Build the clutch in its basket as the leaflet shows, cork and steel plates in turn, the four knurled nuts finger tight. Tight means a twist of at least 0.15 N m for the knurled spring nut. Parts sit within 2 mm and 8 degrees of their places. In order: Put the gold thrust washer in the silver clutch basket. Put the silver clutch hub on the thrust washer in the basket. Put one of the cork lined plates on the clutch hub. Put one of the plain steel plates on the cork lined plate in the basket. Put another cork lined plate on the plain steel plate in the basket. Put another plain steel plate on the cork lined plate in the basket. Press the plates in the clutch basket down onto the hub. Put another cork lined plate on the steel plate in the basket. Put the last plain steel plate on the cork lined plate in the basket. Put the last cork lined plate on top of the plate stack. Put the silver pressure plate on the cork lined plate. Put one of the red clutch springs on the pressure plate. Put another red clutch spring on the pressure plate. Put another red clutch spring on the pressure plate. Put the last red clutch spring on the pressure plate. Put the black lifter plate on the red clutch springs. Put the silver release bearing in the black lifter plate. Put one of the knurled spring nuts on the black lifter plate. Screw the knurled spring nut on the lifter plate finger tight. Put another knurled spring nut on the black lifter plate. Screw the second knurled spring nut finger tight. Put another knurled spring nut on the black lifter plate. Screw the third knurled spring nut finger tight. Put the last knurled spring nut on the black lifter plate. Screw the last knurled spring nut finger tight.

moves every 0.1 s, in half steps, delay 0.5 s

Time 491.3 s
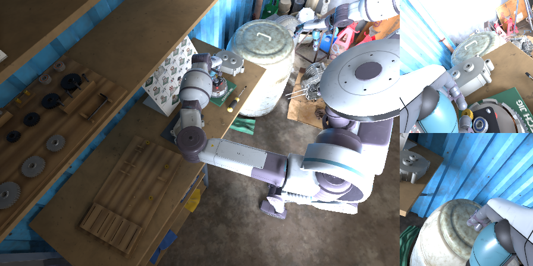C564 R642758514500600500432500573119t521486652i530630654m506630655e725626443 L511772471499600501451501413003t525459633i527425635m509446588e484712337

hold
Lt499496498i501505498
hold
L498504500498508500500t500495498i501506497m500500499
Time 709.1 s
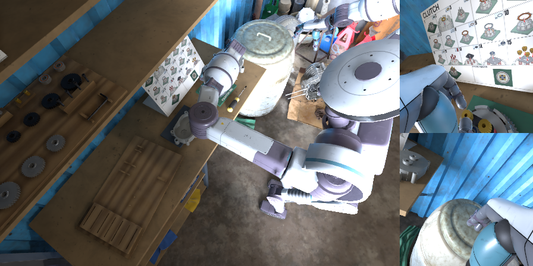C564 R642758514500600500432500573119t521486652i530630654m506630655e725625443 L505771461501600501597499523008t524462633i526421635m508446592e495704360

Lt500495500i501504500
Li501504500
Lt500500501i501505500
Lt500500499i500501499
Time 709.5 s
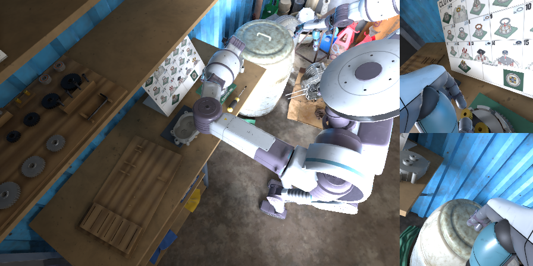C564 R642758514500600500432500573119t521486652i530630654m506630655e725626443 L506772461500600500590500543008t524462633i526421635m508446592e498703365

Lt500498498i500503498m500500498
L500502500500506500500t500496498i500503498m500500497
L500502500500524500500m500500496
L498500500500548500500m500500497e475474464
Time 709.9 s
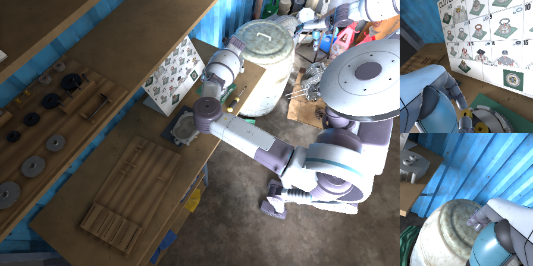C564 R642758514500600500432500573119t521486652i530630654m506630655e725626443 L506772461499600500590501543004t524460633i527424635m508446592e498703365

L496500501500578498500m500500498
L496502499500600498500i501504499m500500498e450462416
L496502499502612498500
L496502499502612498500t501496499i501505499m500500498e451476397
L496502501504610497500t501495498i501505498m500500498
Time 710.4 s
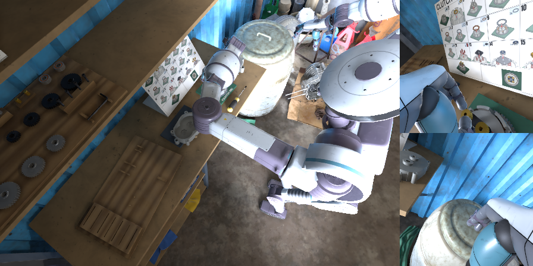C564 R642758514500600500432500573119t521486652i530630654m506630655e725626443 L505772461499600499593501537004t524460633i527425635m509446590e497702363

L498502500504606497500e465492407
L498502500504596497500t500493497i501507497m500500497
L498502502504584497500e485480450
L498502502501576496500
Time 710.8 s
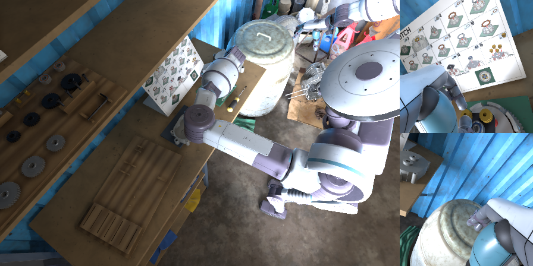C564 R642758514500600500432500573119t521486652i530630654m506630655e725626443 L505772461499600498596500472003t524459633i527425635m509446587e489695349

L500502502501568496500t500492497i501508496m500499498e494488479
L498502502502560498500
L498502502502558498500t501491496i502509496m500499497
L498502500502558498500
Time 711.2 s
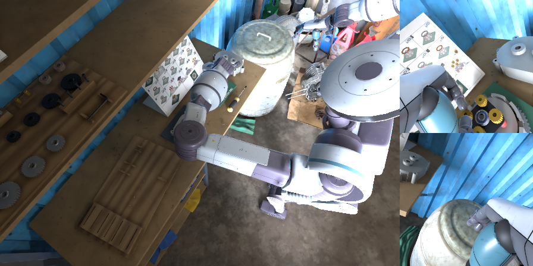C564 R642758514500600500432500573119t521486652i530630654m506630655e725626443 L505772462499600499558500419003t525459633i527425635m509446585e482693332

L500502500502558498500e500540502
L500502502500560498500e505544515
L501502504500560498500
L500502502500564498500
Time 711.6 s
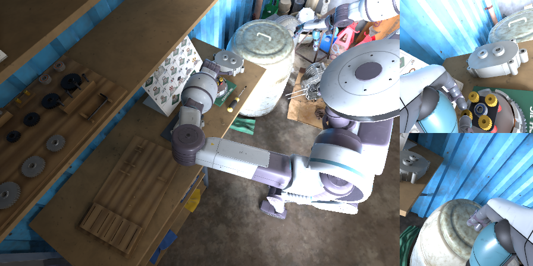C564 R642758514500600500432500573119t521486652i530630654m506630655e725626443 L505772462499600499509500400004t524459633i527425635m509445582e480689327

L500502502498574498500e522554551
L502502502498584498500
L503502504498596498500e542528598
L505502503498606498500
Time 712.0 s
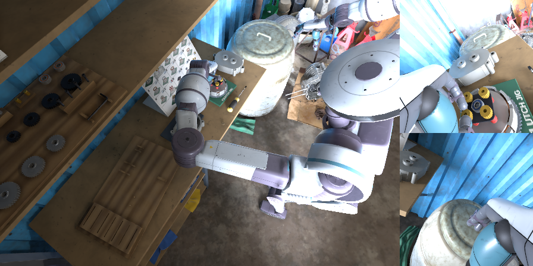C564 R642758514500600500432500573119t521486652i530630654m506630655e725626443 L504772462499600501463500407004t525459633i527425635m509444580e481697328

L504502501498612500500e567498632
L504502501496612501500
L504502501496612503500e584478627
L504502499496612503500
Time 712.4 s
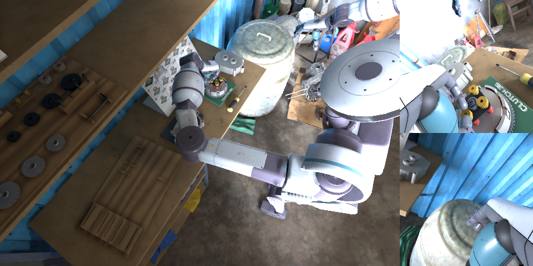C564 R642758514500600500432500573119t521486652i530630654m506630655e725626443 L505772463500600501427501431004t525459633i527425635m509444580e484708338

L504502499496594503500
L502502500494572503500e551482558
L502502498497542505500
L502502498496518503500
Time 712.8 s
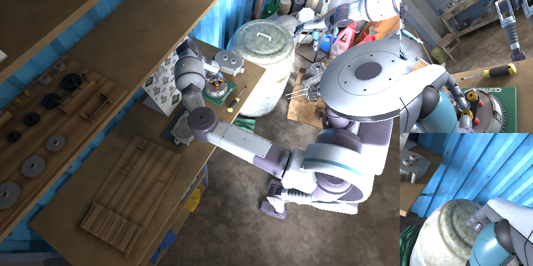C564 R642758514500600500432500573119t521486652i530630654m506630655e725626443 L505772463501600502400501500004t525459633i527425635m509444580e496710361

hold
L500502500
Lt500492497m500500499
Lt500497499i500504499
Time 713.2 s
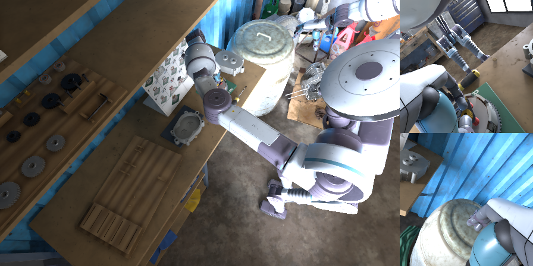C564 R642758514500600500432500573119t521486652i530630654m506630655e725626443 L506772463502600501424501565004t525459633i527425635m509444580e509706378

Lt500501500i500499500m500500501
Lm500500501
Lt500501500
Lt500502500i500498500
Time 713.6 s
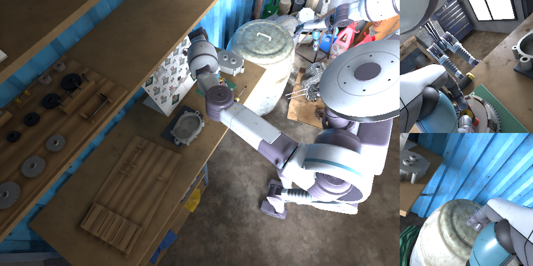C564 R642758514500600500432500573119t521486652i530630654m506630655e724625443 L506772463501600500434501575004t525459633i527425635m509444580e511705380

L500500500t500502500i500497500
hold
L500500500500498502500
L500498500500482502500
L498494500500460500500i499499501
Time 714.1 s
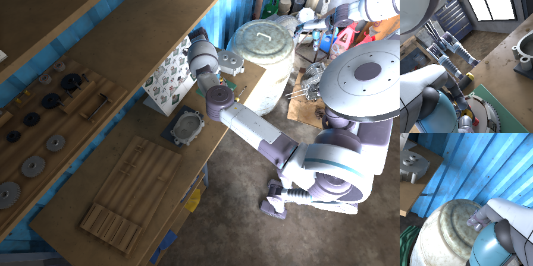C564 R642758514500600500432500573119t521486652i530630654m506630655e724625443 L506772463501600500434501575005t525460633i527424635m509444580e511705380

L496494501500430500500e460510450
L496498501500404500500m500501506
L496500499502390500500m500500507e420518397
L496502499504386497500m500500507
L495496497504386497500i500500499m500500507e421510368
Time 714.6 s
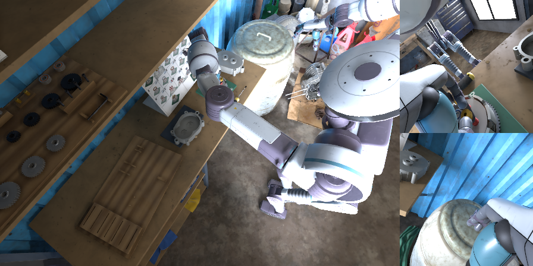C564 R642758514500600500432500573119t521486652i530630654m506630655e724625443 L506772463500600500430500572008t525461633i527422635m509444580e510705379

L495498497504388497500m500501506
L498496498504396497500e444486380
L500500498506404497500e455466396
L500498498506414499500m500500501e465440421
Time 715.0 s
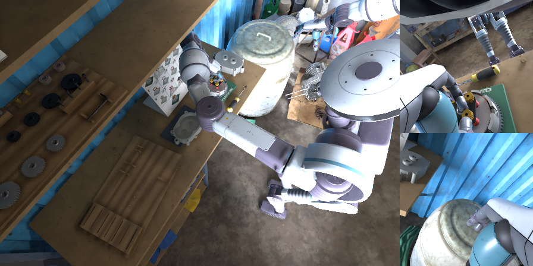C564 R642758514500600500432500573119t521486652i530630654m506630655e725626443 L506771463499600499402499519008t525462633i526421636m509445585e500708366

L500496498506426499500
L502500498504436499500e487434462
L500498498504440499500
L500498498502442500500e502416489
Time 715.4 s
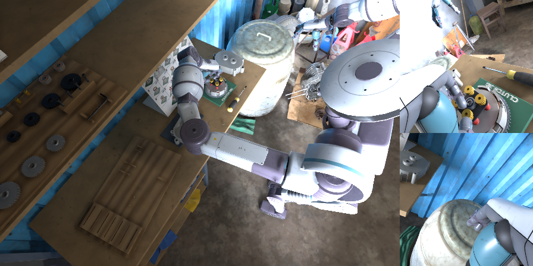C564 R642758514500600500432500573119t521486652i530630654m506630655e725626443 L505771463499600498417498444008t525462633i526421635m509446592e486708342

L502500498502444500500
L502500498502446502500e507450503
L502502498500448502500e500502498
L500502498500444502500e493548493
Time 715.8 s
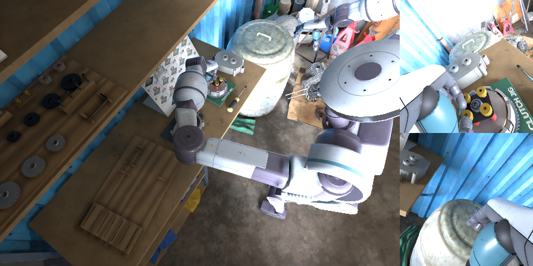C564 R642758514500600500432500573119t521486652i530630654m506630655e725625443 L504771463500600499459499409008t525462633i526421635m509446593e481695330

L498502498500432502500e491586496
L498502498500420502500e498604511
L500498498500408502500
L502498500498398502500
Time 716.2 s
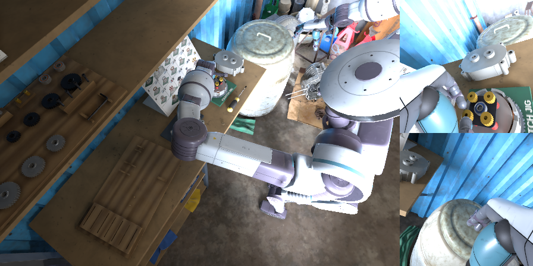C564 R642758514500600500432500573119t521486652i530630654m506630655e725626443 L504771462501600500494500400008t525462633i526421635m509446593e482680329

L506498501499394504500
L506500501497390505500e543512604
L504500499496388503500e551498611
L504500499494386503500e559496613
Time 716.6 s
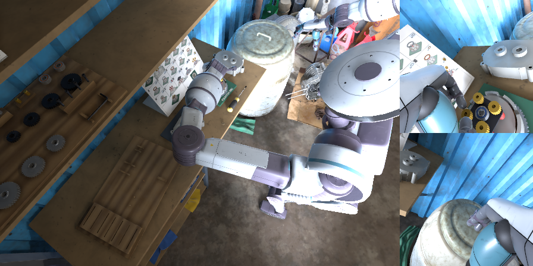C564 R642758514500600500432500573119t521486652i530630654m506630655e725625443 L504772461501600500544499410008t525462633i526421635m509446593e481695329

L506504499494400503500e556506597
L506504501494422503500
L504506499494450503500
L502504500496476501500
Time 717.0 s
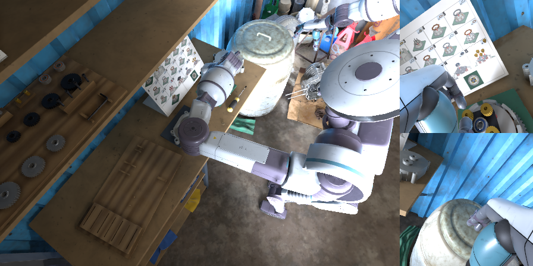C564 R642758514500600500432500573119t521486652i530630654m506630655e725626443 L505771461502600501593499464008t525462633i526421635m509446593e486701344

hold
hold
hold
Lt499497500i500503500
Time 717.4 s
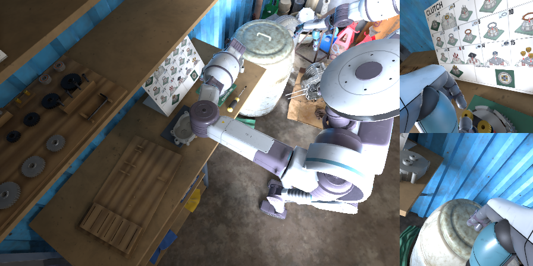C564 R642758514500600500432500573119t521486652i530630654m506630655e725626443 L505772461501600501594499533008t525462633i526421635m509446593e496703361

Lt499496500i500504500
Li500504500
Lt500502500i500505500
Lt500499499i500502499
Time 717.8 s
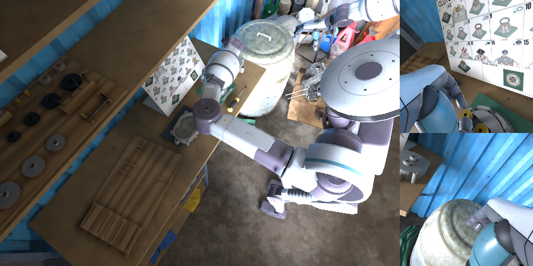C564 R642758514500600500432500573119t521486652i530630654m506630655e725626443 L505772461500600500590500543008t525462633i526421635m509446593e498705364

Lt501498499i501502499m500500497
L500502500500512500500t501495499i501502499m500500496
L500502500500534500500e481480475
L498502500500562500500t500496499i500503499m500500497
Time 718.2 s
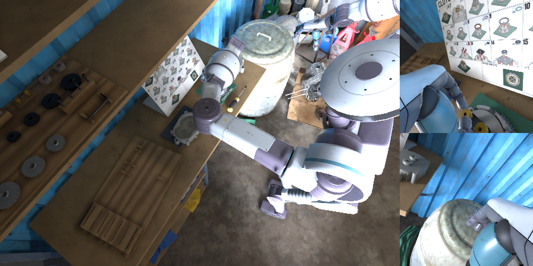C564 R642758514500600500432500573119t521486652i530630654m506630655e725626443 L506772461500600499590500543004t524460633i526424635m509446593e498705365

L496502501502588500500e455464429
L496502499502606500500
L496502499502612500500e446472396
L496502501502612498500
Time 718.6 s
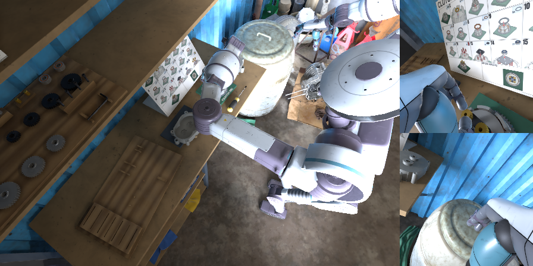C564 R642758514500600500432500573119t521486652i530630654m506630655e725626443 L505772461500600499592500540004t524460633i527425635m509446590e498705364

L496502503502610498500e459488400
L498502502502602498500
L498502500504590497500e480490437
L498504502503580495500e487476453
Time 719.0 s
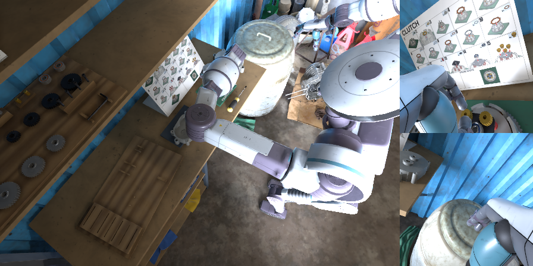C564 R642758514500600500432500573119t521486652i530630654m506630655e725626443 L505772461499600499600500494004t524459633i527425635m509446588e490698351

L500502502501574496500
L500504502502566498500
L498504502502562498500
L498502502502560498500
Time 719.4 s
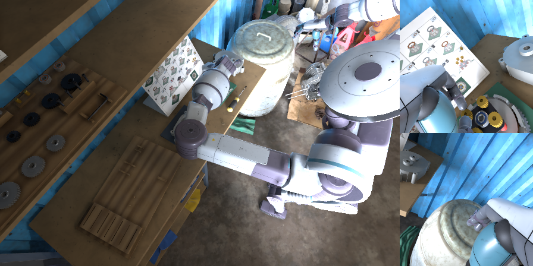C564 R642758514500600500432500573119t521486652i530630654m506630655e725625443 L505772462499600499566500425004t524459633i527425635m509446588e482694334

L500502502501560496500e500536502
Re496496499 L500502502501560496500e502538510
L500502502500560498500
L502502502500562498500
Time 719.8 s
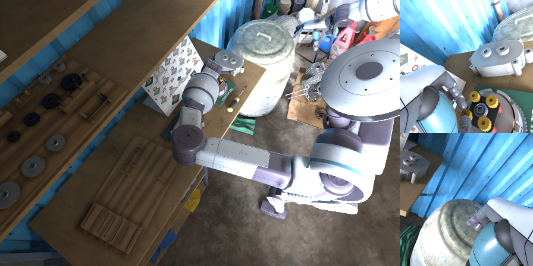C564 R642758514500600500432500573119t521486652i530630654m506630655e726626443 L505772462499600499516499401004t523459633i527425635m509446588e480691327

L502502502500570498500e518556541
L502504502500580498500
L503504504498590500500
L505504503498600500500e548520607
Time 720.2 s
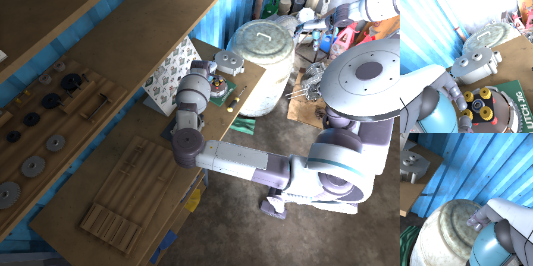C564 R642758514500600500432500573119t521486652i530630654m506630655e726626443 L504772462500600501468501405004t524459633i526425635m509446588e480697328

L504504501498608500500
L504504501498612500500i501504498m500500499e571490633
L504504501496612503500t501496498i501505498m500500498
L504502499496612503500
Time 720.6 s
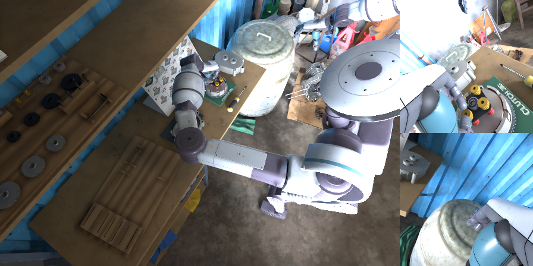C564 R642758514500600500432500573119t521486652i530630654m506630655e725626443 L505772463500600501427501432003t524459633i527425635m509446588e484708336

L504502499496604503500e578476602
L504502497496584503500
L502502498497558505500t500494498i501506498m500500498
L498502498497530505500
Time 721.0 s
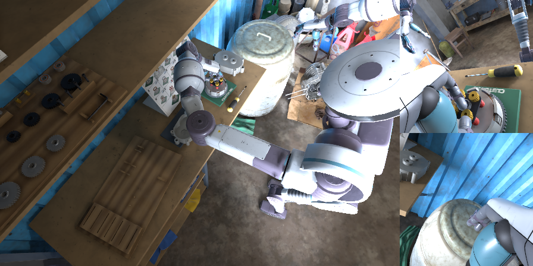C564 R642758514500600500432500573119t521486652i530630654m506630655e725626443 L505772463502600502400502500004t524459633i527425635m509446587e495710358

Lt500493498i501506498
hold
Lt499492497i501508497m500499498
Lt500495498i501505498m500500499
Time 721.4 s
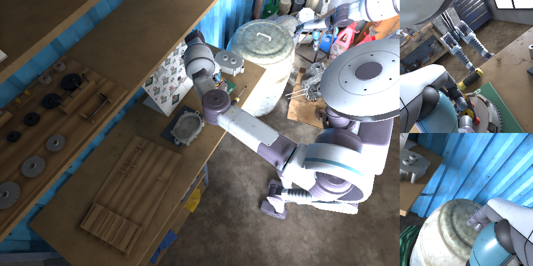C564 R642758514500600500432500573119t521486652i530630654m506630655e725626443 L506772463502600501424501566004t525460633i527425635m509446586e508706377

Lt500499500i500501500m500500501
Lt500501500i500499500m500501501
Lm500500501
Lt500502500i500498500
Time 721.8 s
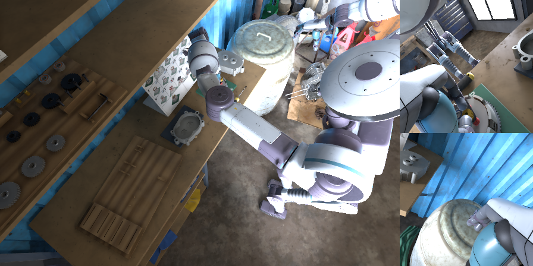C564 R642758514500600500432500573119t521486652i530630654m506630655e725626443 L506772463501600500434500575003t525459633i527425635m509446584e511705380

Lt500502500
Li499498500
Li499498500
L500500498500492500500
L500496500500472500500i499498501
L498496500500444500500e469506465
L496498501500416500500i500499500m500500501
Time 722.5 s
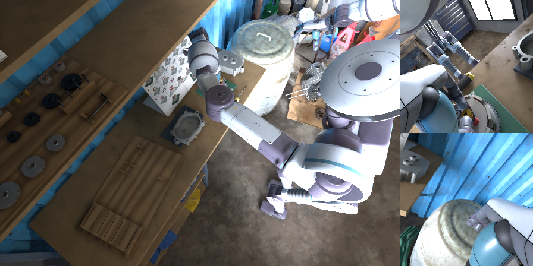C564 R642758514500600500432500573119t521486652i530630654m506630655e725626443 L506772463500600500434500575005t525461633i527424635m509445584e511705380

L496498501502396500500m500500504e426518408
L496500499502388498500m500500505
L494496499504386497500t499500500m500500506e418514373
L496498499504386497500
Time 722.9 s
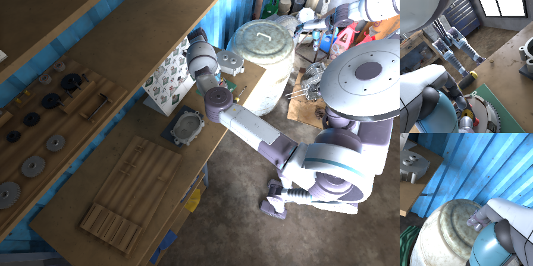C564 R642758514500600500432500573119t521486652i530630654m506630655e725625443 L506771463500600500424500565007t525461633i526422635m509445584e510706378

L498496498504390497500m500500503e436492371
L499498496506400497500m500500502
L500496498506410499500e461450408
L500498498506420499500
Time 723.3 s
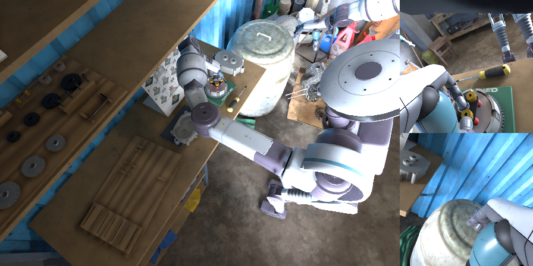C564 R642758514500600500432500573119t521486652i530630654m506630655e725626443 L505772463499600498400499498007t525461633i526422635m509446588e497709363

L500498498504432499500e483430452
L502502498504438499500
L500498500504440499500
L502500498502444500500e506416497
